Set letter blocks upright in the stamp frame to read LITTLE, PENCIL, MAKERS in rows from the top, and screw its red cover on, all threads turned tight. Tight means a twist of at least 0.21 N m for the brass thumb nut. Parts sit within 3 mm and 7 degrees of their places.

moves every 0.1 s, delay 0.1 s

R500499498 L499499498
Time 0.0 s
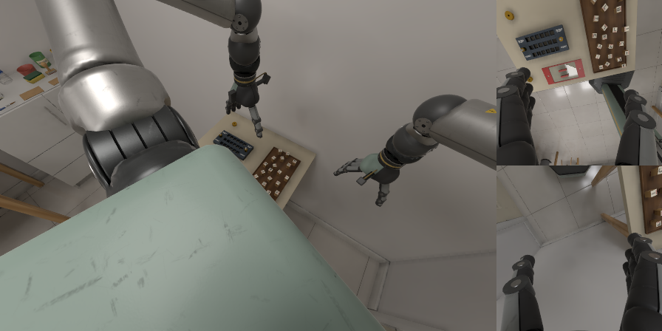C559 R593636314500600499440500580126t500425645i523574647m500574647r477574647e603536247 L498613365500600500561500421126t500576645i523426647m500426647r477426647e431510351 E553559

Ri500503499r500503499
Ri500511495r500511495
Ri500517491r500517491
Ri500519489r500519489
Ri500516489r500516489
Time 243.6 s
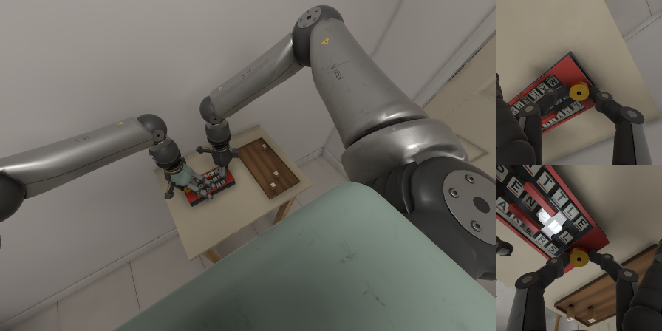C556 R478658352501600500509500600023t500479645i523602629m500520647r477602629e535538352 L442658331501600499401501517025t500522645i523398629m500479647r477398630e401560276 E469556

R500499499500507500500t500511496i500494505m500483493r500494505 L500499498500507500500t500488496i500506505m500518493r500506505
R500499499500516500500t500512496i500494505m500483493r500494505 L500499498500515499500t500489496i500506505r500506505
R500499499501527500500t500512496i500494505m500483493r500494505 L500499498500527499500t500488496i500506505m500518494r500506505
R500499499501537500500i500494505r500494505 L500499498501538500500i500507505r500507505
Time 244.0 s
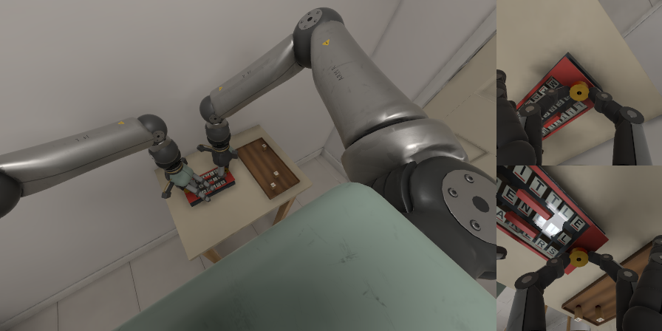C556 R478658352501600500525500597021t500479645i523597634m500518646r477597634e535539352 L442658331502600499405502532022t500521645i523404634m500481646r477404635e401558276 E469556

R500499499500546500500i500493505m500483494r500493505 L500499498501546500500i500507504r500507505
R500499499500552501500r500493504e504512501 L499499498501552499500i500507504
R500499499501554501500r500494504 L499499498501555499500i500507504r500505503
R500499499501553500500i500496502r500493504 L499499498501554500500e507483506
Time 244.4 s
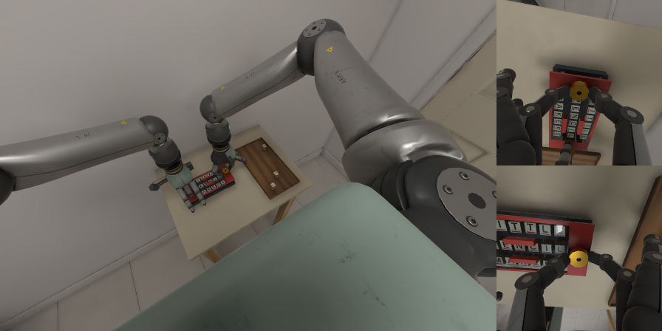C556 R478658352501600499575500566021t500479645i523590639m500518646r477589639e538543352 L442658331502600499441502580022t500521645i523411639m500481646r477411640e401554277 E469556

R499499499501554500500i500496503r500493504 L499499498501554500500i500506503
R499499499501554500500i500495503r500496502 L498499498501554499500i500506503r500503502
R499499499500554500500r500497501 L498499498501555499500
R500499499500553500500i500500499r500497501 L498499498501555500500i500504502
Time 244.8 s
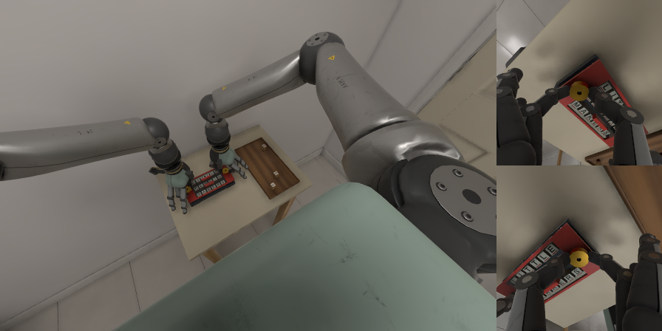C556 R477658352501600500598499481021t500480645i523585642m500518646r477582643e540549353 L442658330502600499528500596022t500521645i523419643m500481646r477415642e404547279 E469556

R500499499501553500500i500500499r500497501e501510500 L498499499501554500500
R500499499501553500500i500498501r500497501 L498499499501554499500r500499499
R499498499501554500500i500495503 L498499499501555499500e502495501
R499499500501552501500 L498499500502552499500e501499501
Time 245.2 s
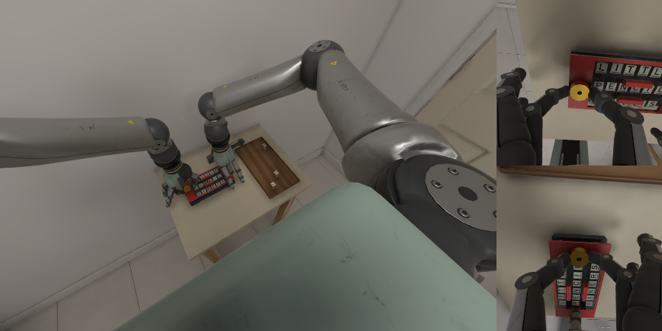C556 R477657352501600500555499416021t500480645i523583643m500518646r477578645e542553353 L442657330501600499589499545022t500521645i523422644m500482646r477416643e408539281 E469556

R499499500501544501500 L499499500501544499500i500501501r500502501e501502501
R500498499500532500500 L499499500501532500500e499504500
R500499499500518500500 L500499500501518500500
hold
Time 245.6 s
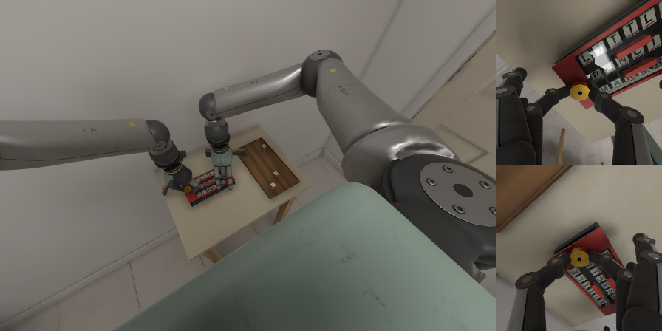C556 R477658352501600500503500400021t500480645i523580645m500519647r477578645e543557353 L441658330501600499600499491022t500521645i523422645m500482646r477417643e407541281 E469556

hold
Rt500508497m500486495 Lt500491497m500513496r500501500
R500499499500499500500t500503499m500495499 Lt500497499m500504499
R500498499500496500500t500499500m500501500 L500499500500497500500t500501500m500499500r500499500
R500498499500492500500 L500499500500492500500
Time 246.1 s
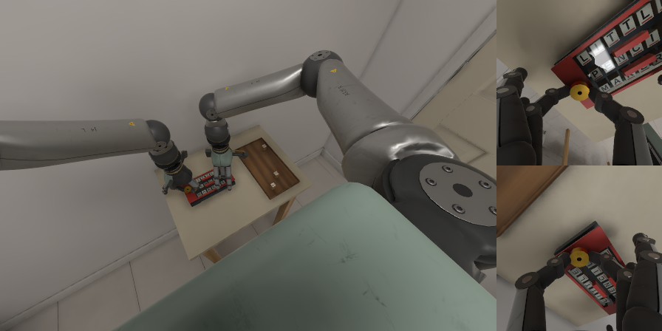C556 R477659352501600500498500400022t500480645i523579645m500519647r477578645e543558353 L442658330501600499599499486023t500522645i523422645m500481647r477419644e407541281 E469556

R500499499500481500500t500499500 L500499499500480500500
R500499499500468500500t500499500m500500499 L500498499500467500500t500501500m500499500
R500498498500456500500t500497500m500502500 L500499498500455500500t500503500m500497500
R500498498500448499500t500495500i500508496m500505500r500508496 L500499498499448500500t500505500i500492496m500495500r500494496
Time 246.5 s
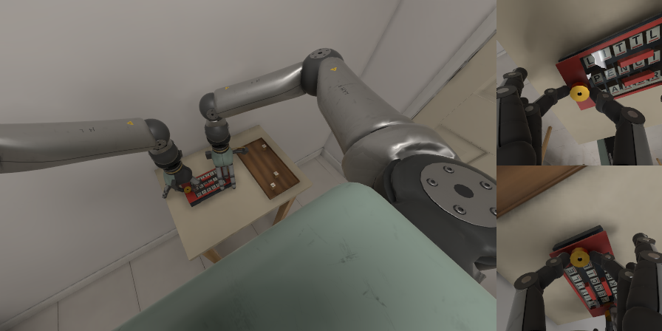C556 R477658352501600500519500402025t500479645i523579645m500521647r477578645e543556353 L442658331501600499600499508025t500523645i523422645m500480647r477417643e406543280 E469556

R500499498500445499500t500495500i500513492m500505500r500514493 L500499498499445500500t500503500i500485491r500488492
R500499499500445500500i500512493m500503500r500514492e494486500 L501499499499445501500i500481488
R500499499500445500500i500510493r500513491 L500500499499444501500i500484490r500490493
R500499499500445500500i500510493r500512491 L501500499499444501500i500489492r500492493
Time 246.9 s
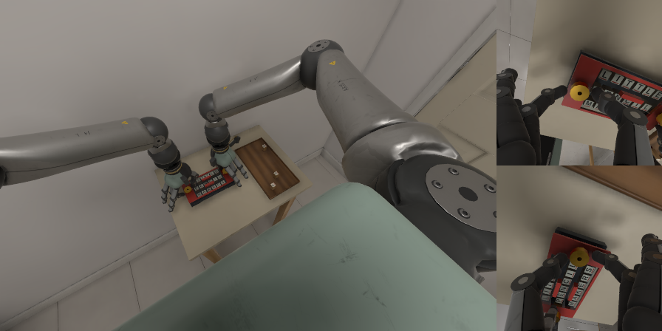C556 R478658352501600500588499452035t500474645i523590639m500526647r477589639e541551353 L442658331502600499557500582034t500527645i523410638m500475647r477408637e402550278 E469556

R500499498499445500500i500508493 L500499499499444501500i500494495r500493494
R501499498499445499500i500508493r500506496 L500499499500444501500
R500499499500445500500i500507494 L500499499500445501500i500498498e499512498
R500499499500444500500i500503498r500501499 L500499498499444500500r500496496e500503499
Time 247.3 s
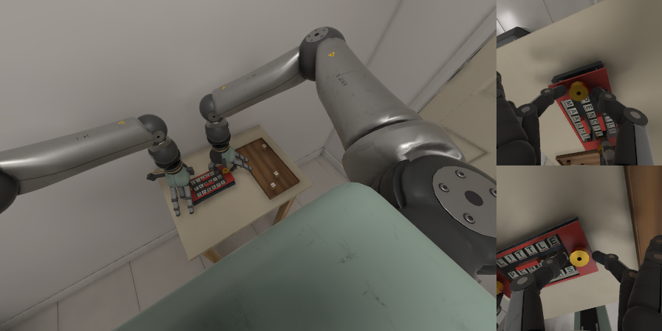C556 R478658352501600500594499533036t500473645i523598634m500526647r477601630e539546353 L442657331501600499476501597034t500527645i523399630m500475647r477401633e401558276 E469556

R500499499500445500500i500504496 L500499498499444500500e502499502
R500499499500446500500i500502498r500502498 L500499499499445501500r500496496e502500501
R500499498500455500500 L501500499500454501500r500498498e502502501
R500499499500467500500 L500499499500466500500e501497501
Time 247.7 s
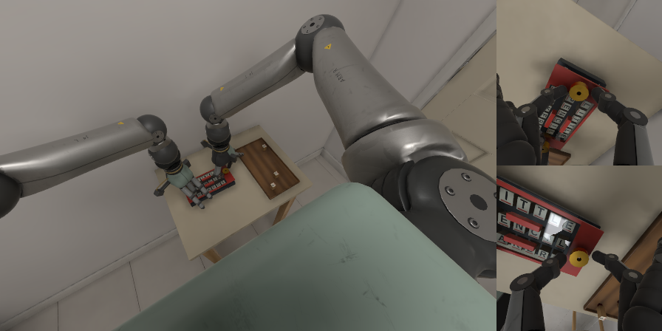C556 R478658352501600500539500592036t500473645i523602630m500526647r477600631e536541352 L442658331501600499412502547034t500527645i523398629m500475647r477401633e401559276 E469556

R500499499500482499500 L500499498500482500500
L500499499500494500500r500498498
R500499499500499500500 Lr500495495
hold
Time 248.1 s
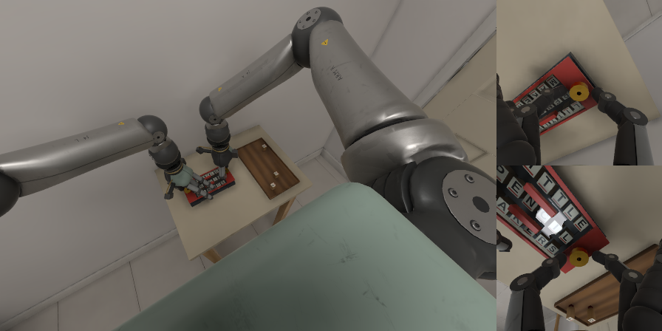C556 R478658352501600500509500600036t500473645i523603629m500526647r477601631e534539352 L442658331501600499401501517034t500527645i523398629m500475647r477403634e401558276 E469556

hold
Rt500502500m500498500r500502498 L500500498500500500500t500497500m500502500
R501500498t500505500m500494500 Lt500494500m500505500
Lm500505500
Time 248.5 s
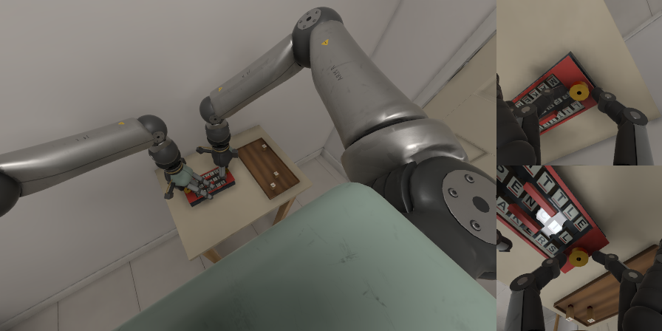C556 R478658352501600500509500600035t500473645i523603629m500526647r477601631e535539352 L442658331501600499401501517033t500526645i523398629m500475647r477402633e401558276 E469556

Rt500505500m500494500 Lt500494500m500505500
Rt500505500m500494500 Lt500497500m500505500
Rt500505500m500499500 Lt500497499m500505499r500496496
Rt500502499m500496498 Lt500492497i500503503m500511496r500498498
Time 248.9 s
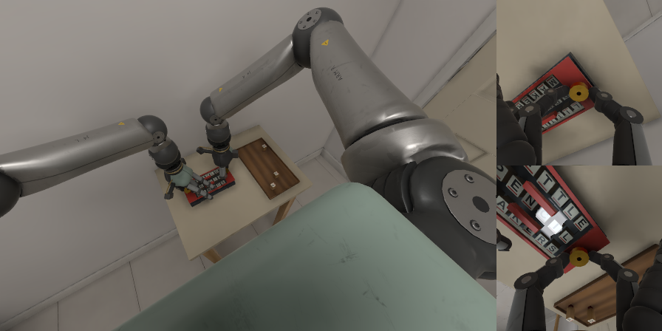C556 R478659352501600500509500600024t500478645i523603629m500520647r477600632e535539352 L442658331501600499401501517024t500522646i523398629m500479647r477402633e401558276 E469556

R500499499500501500500t500506498i500497503m500489496r500501499 Lt500488495i500506505m500518493r500501501
R500499499500507500500t500510496i500494505m500482493r500497502 L500500499500506500500t500488495i500506505r500504503
R500499499500515500500t500511496i500494505m500481493r500494505 L500499499500515500500t500487496i500506505m500519493r500505504
R500499499500526500500t500512496i500494505m500481493r500494505 L500499499501527500500i500506505r500505504
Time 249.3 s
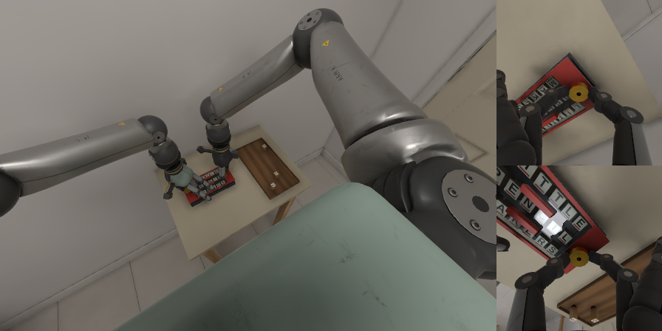C556 R478659352501600500513500599022t500479645i523600631m500519647r477598633e535539352 L442658331501600499402501520022t500520645i523402633m500480647r477405635e401558276 E469556

R500499499501537500500i500494505r500496503 L500499498501537500500t500488496i500507505r500505503e504487504
R500499498501546500500i500494505m500482493r500496503 L500499498501546499500i500507504r500503502
R500498499501551501500i500494504e504509501 L500499498500552499500i500507504r500503502
R500499499500554501500 L500499498501555499500i500507504r500504502
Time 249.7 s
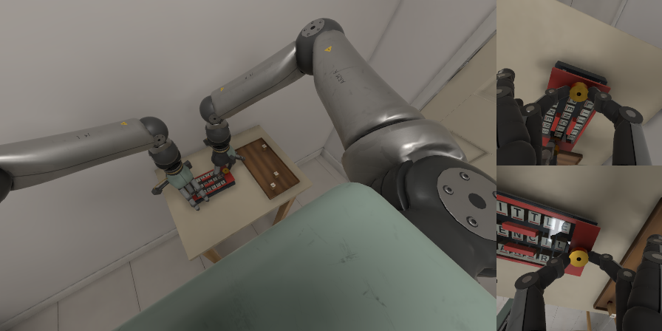C556 R478659352501600500568499573021t500479645i523592638m500518646r477591639e537543352 L442658331502600499433502574021t500520645i523411639m500481646r477411640e402553277 E469556

R500499499500553500500i500497502 L500499498501554500500i500507504r500503502
R500498499501553500500i500496503r500499501 L500499498501554500500i500507504r500503501
R500499499501553500500 L500499498501554499500i500506503r500503501
R500499499501554500500i500499501 L500499497501555499500e511482505
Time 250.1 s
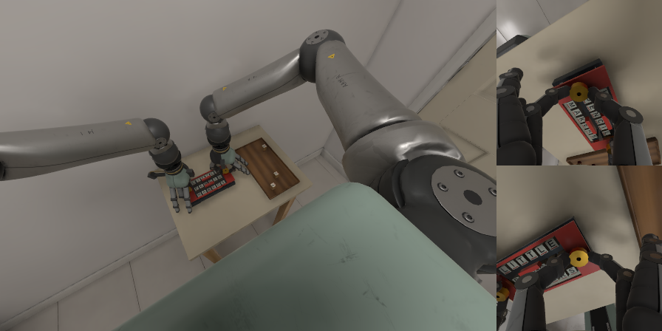C556 R478659352501600500599499512021t500479645i523589640m500518646r477589640e540548353 L442658331501600499498501600021t500520645i523418643m500481646r477414642e404547279 E469556

R500498499501554500500i500502499 L499499497501555500500r500504502
R500499500501554500500 L499499498501555500500m500517493r500505502e507493503
R500499500500554500500 L499499498501555499500e500502500
R500498499500553500500 L499499498501554499500e500501500
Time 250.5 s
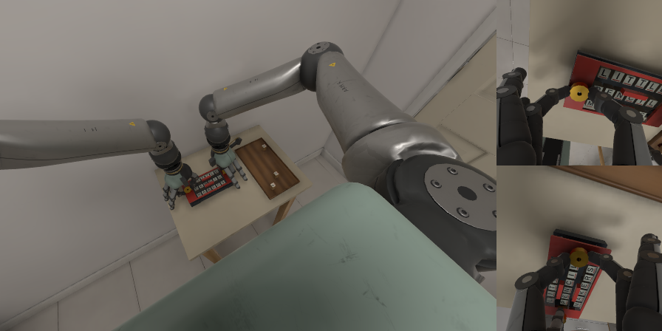C556 R477659352501600500570499429021t500479645i523588641m500518646r477589640e542553353 L442658330501600499579500562021t500521645i523422645m500482646r477420644e408540281 E469556

R500499500501552500500 L499499498501553499500e502500501
R500499500501544500500 L499499498501545500500e499504500
R500498499501532500500 L499499498500533500500e498506500
R500499499501518500500 L499499498500518500500
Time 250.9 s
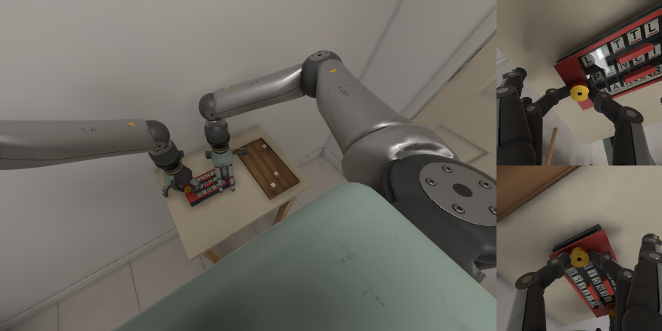C556 R477659352502600500514500401021t500480645i523589640m500519647r477589640e543558353 L442658330501600499600499501021t500521645i523422645m500482646r477422645e407540281 E469556

R500499499500506500500
hold
hold
Rt500508497m500486495 Lt500490497m500512496
R501498499501499500500t500503499m500495499 L499499498500499500500t500497499m500504499
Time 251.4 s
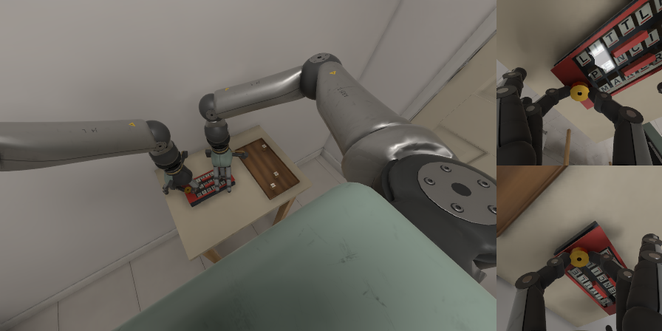C556 R477659352502600500498500400021t500480645i523589640m500519647r477589640e543559353 L442659330501600499599499484021t500521645i523422645m500482646r477422645e407541281 E469556

R501498499501496500500t500499500m500501500 L499499498500496500500t500501500m500499500
R500498499500492500500 L499499498500492500500
R500498499500481500500t500499500 L500499498500481500500
R500498498500468500500t500499500m500500499 L500499499500468500500t500501500m500499500
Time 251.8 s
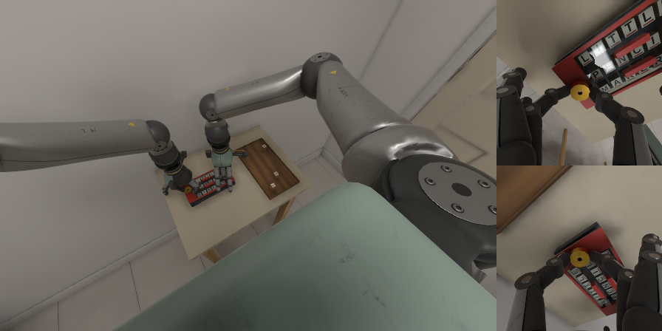C556 R477659352501600500504500400024t500479645i523589640m500521647r477589640e543558353 L441659330501600499600499490024t500523645i523422645m500480647r477422645e407542280 E469556

R500499498500456500500t500497500m500502500e494489501 L500499499500455501500t500502500m500497500
R499499498500448500500t500494500i500504497m500505500r500505497 L500498500499447501500t500505500i500492496m500495500r500492496
R499499498499444499500t500494500i500507495m500505500r500507495 L500499499499444500500t500505499i500486492r500487493
R500499498499445499500t500496500i500510492m500503500r500509493 L500499499500444501500t500503499i500483490r500486492
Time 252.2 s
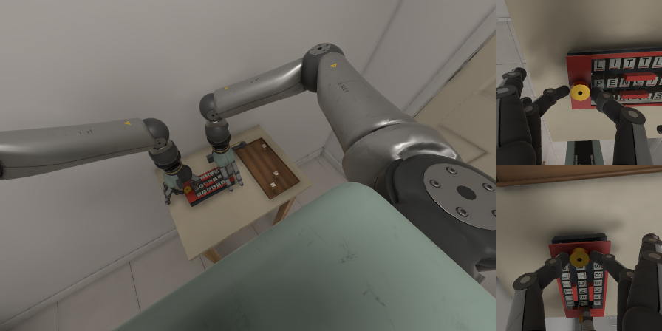C556 R478658352501600501561500421029t500476645i523589640m500523647r477590640e542553353 L442658330501600499586499551029t500525645i523420644m500478647r477420644e404547279 E469556

R500499499500445500500t500499500 L500499499500443501500t500501500i500487491r500487492
R501499499500444500500r500507494 L501499499499443500500i500490492r500489492
R501499499500443500500i500507494r500507494e494487500 L501500499499443500500i500496496r500491493
R500499498500444500500i500508493r500507494 L500500499499443501500i500494495
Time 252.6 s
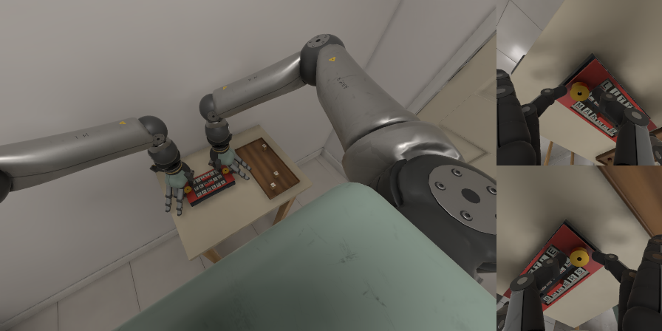C556 R478658352501600500598499481035t500473645i523596635m500526647r477596635e541549353 L442658330501600499530500595035t500528645i523404635m500475647r477405635e401554277 E469556

R499499499500445500500r500504496 L500499499499443501500e502508501
R500499499499444499500i500503497r500502498 L500499499499443501500i500494495e502503501
R501498499499445499500 L501499499500444501500r500499499e502501502
R500499499500446500500 L501499499500445501500e501502500
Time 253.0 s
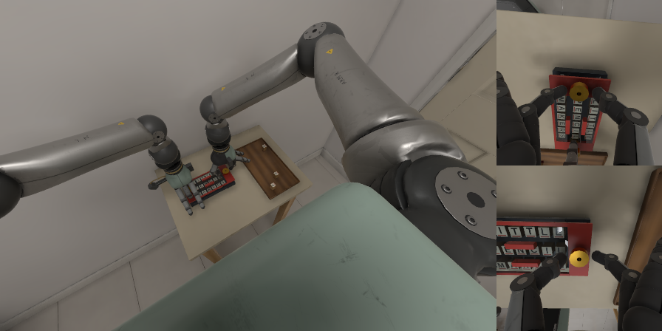C556 R478658352501600500573499568035t500473645i523602630m500526647r477602630e538544353 L442658331501600499439502579035t500528645i523399631m500475647r477398630e401559276 E469556

R500500498500454500500i500503497 L500499498500454500500e500503500
R500499499500466500500 L499499498499466500500e502497502
R500499499500482500500 L500500499500481500500
R500498499500494500500
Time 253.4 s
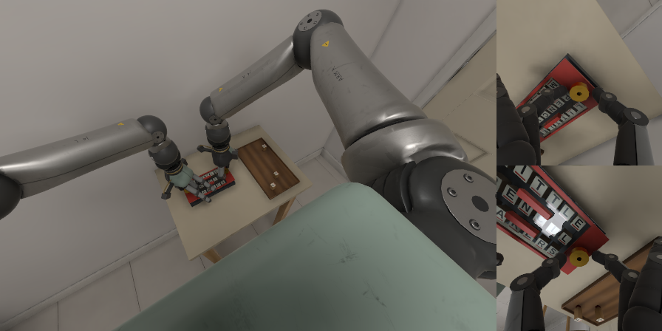C556 R478658352501600500514500599035t500473645i523600631m500526647r477602629e535539352 L442658330501600499403501522035t500528645i523398629m500475647r477397629e401558276 E469556

L500499499
hold
Rt500502500i500502498m500498500 Lt500497500m500502500
R500500499t500505500m500495500 Lt500494500m500505500
R500501499t500505500m500495500
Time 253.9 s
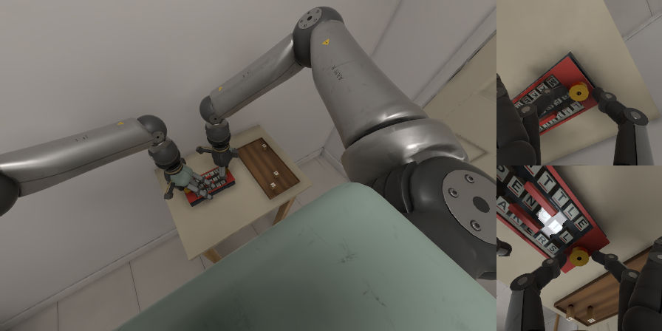C556 R478658352501600500509500600034t500474645i523600631m500525647r477602629e535539352 L442658331501600500401501517033t500527645i523398629m500476647r477397629e400558276 E469556

Rt500505500m500495500 Lt500494500m500505500
Rt500505500m500495500 Lt500494500m500505500
Rt500505500m500494500 Lt500494500m500501500
Rt500503499m500495498 Lt500497499m500505499r500501501
Rt500507497i500500499m500488495r500496504 L500500499500499500500t500493497i500502502m500512496r500504504
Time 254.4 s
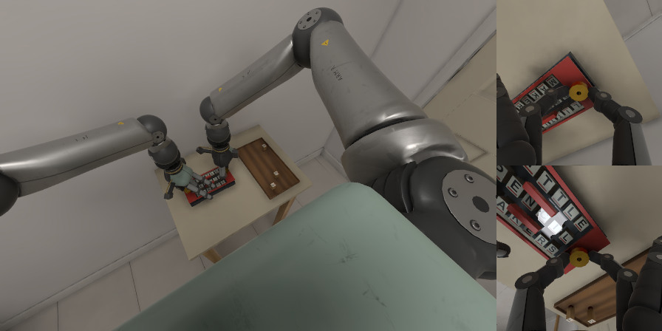C556 R478658352501600500509500600024t500479645i523600632m500520648r477602629e535539352 L442658331501600500401501517023t500520646i523398629m500479647r477397629e400558276 E469556

R500499499500501500500t500511495i500497503m500482492r500494505 L500500499500500500500t500489495i500506505m500519493r500506505
R500499499500507500500i500494504r500494505 L500499498500507500500t500489495i500508507m500519492r500506505
R500499499500515500500t500512496i500494504m500482493r500494505 L500499498500515500500t500488496i500507506m500519493r500506505
R500498499500526500500i500494504r500494505 L500499498500527500500t500488496i500506505r500506505
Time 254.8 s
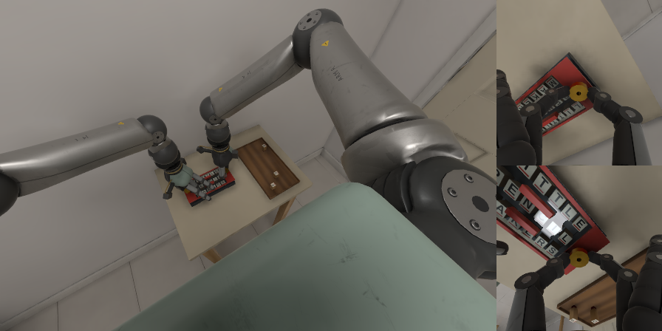C556 R478659352501600500516500599021t500479644i523594636m500519646r477597634e535539352 L442658331501600499403501524020t500519645i523404635m500481646r477403634e400558276 E469556

R500498499500537500500i500493504r500493505 L500499498501537500500i500506504r500507505e504488504
R500499498501546500500i500493504 L500499498501547499500i500505503
R500498499501550500500i500493504 L499499498501552499500
R500498499501553500500i500493504r500496502e504512501 L499499498501555500500i500505503r500504502
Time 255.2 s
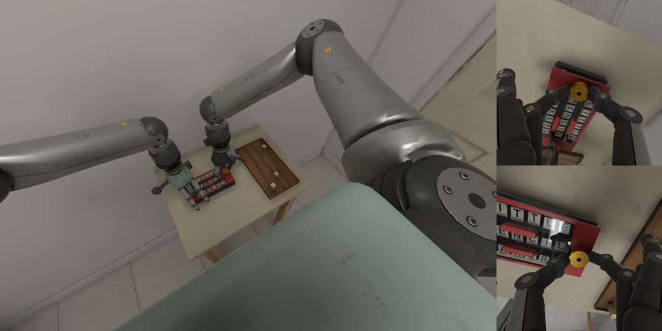C556 R478659352501600500568500574021t500480645i523586641m500519646r477589640e537543352 L442658330502600499433502574020t500520645i523411640m500481646r477410639e401553277 E469556

R500499499501554500500i500493504r500496502 L499499498501556500500i500506504r500504502
R500498499501554500500r500496502 L499499498501556500500i500506503r500505503
R500498499501553500500i500497501r500495503e503510500 L499499498501555500500i500503502r500505503e509482505
R500499499501553500500 L499499497501554500500
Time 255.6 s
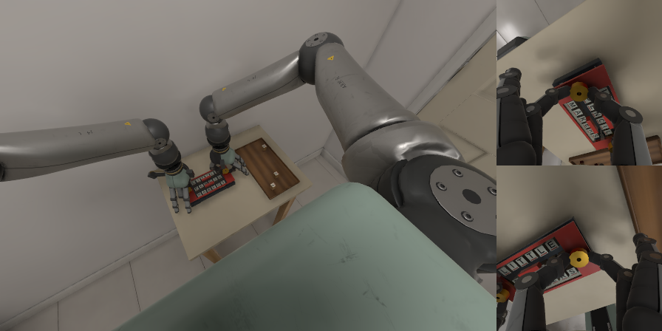C556 R478659352501600500599499511021t500479645i523580645m500518646r477585642e540549353 L442658331501600500501500600020t500520645i523416643m500481646r477415642e404547279 E469556

R500499499501553501500 L499499497500555499500i500502501
R500498499500553501500 L498499498500556499500i500500499r500501500e507493503
R500498499500553500500 L498499498501555500500e502501501
R499499499501553499500 L499499498501554500500i500501500r500501500e499502500
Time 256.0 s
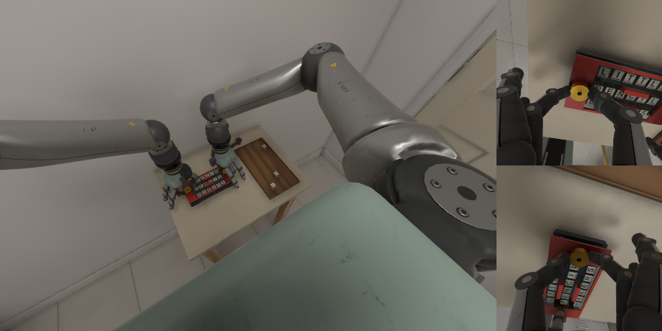C556 R477659352501600500571499430021t500479645i523578645m500518646r477582644e542554353 L442658330501600499581499559020t500520645i523418643m500482646r477419644e407540281 E469556

R499498499501553500500 L498499498501554499500i500504502r500502501e502500501
R500498499501544501500 L498499498501545499500i500505502r500503501e500502500
R500498499500532500500 L499499498501533500500e497504499
R499499499500518500500 L499499498500519500500
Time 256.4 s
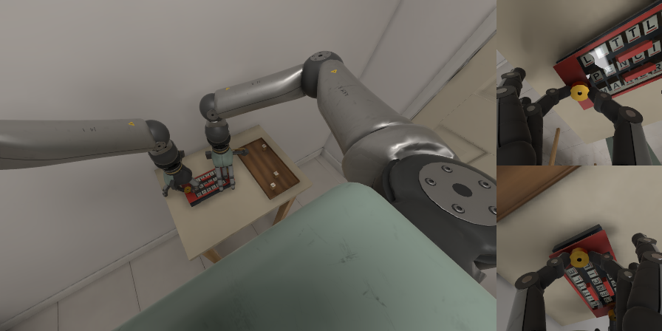C556 R477659352501600500514500401021t500480645i523578645m500519646r477581644e543558353 L442658330501600499600499497020t500521645i523421644m500482646r477420644e407540281 E469556

L499499498500506500500
R500498499
hold
Rt500508497m500486495 Lt500490496m500513495
Rt500503499m500495499 Lt500496499m500504499
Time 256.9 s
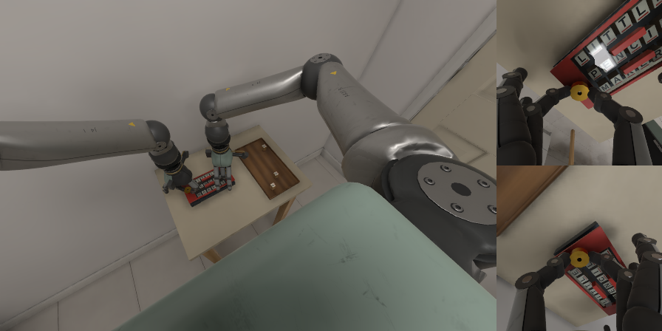C556 R477659352501600500499500400021t500480645i523578645m500519646r477581644e544559353 L442658330501600499598499480020t500520645i523423645m500482646r477422645e407541280 E469556

R500498499500499500500t500499500m500501500 L499499498500498500500t500501500m500499500
R500498499500497500500 L499499498500496500500
R500498499500492499500t500499500 L499499499500492500500t500501500
R500498498500480499500t500499500m500500499 L499499499500480500500t500501500m500499500
R499499498500468500500t500497500m500502500 L499498499500467500500t500503500i500498499m500497500r500498499
